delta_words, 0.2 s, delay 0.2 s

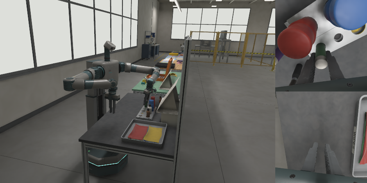R -202 674 1588, -1 100 0, 91 1 -41, 20. L 115 755 2063, -16 98 12, -59 0 -81, 29. Base. Camera 832, 1 29 96, 100 -3 0

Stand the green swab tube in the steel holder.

R right 0 L right 1 down 10 tipaway 0 close 6 B500500500
